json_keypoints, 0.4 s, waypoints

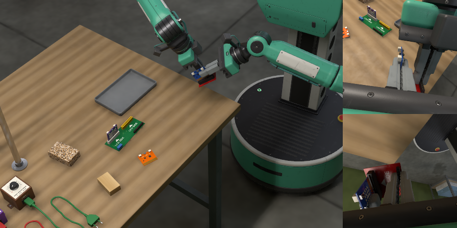R 555 -164 134, -25 44 -86, -86 -50 -1, 4. L 595 -141 166, 42 -73 -54, -87 -49 -1, 1. Camera 1812 534 1427, -58 -39 -72, -50 86 -6
{"right": {"points": [585.4, -216.5, 237.7, 565.8, -158.2, 134.0, 545.2, -170.3, 133.9]}, "left": {"points": [544.4, -53.0, 230.8, 585.3, -146.2, 166.2, 603.9, -135.7, 166.4]}}

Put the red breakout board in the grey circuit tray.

{"right": {"points": [585.3, -215.9, 238.0, 564.1, -158.7, 134.2, 546.9, -168.8, 134.0]}, "left": {"points": [542.8, -53.2, 225.7, 583.7, -145.2, 159.6, 601.1, -135.4, 159.8]}}
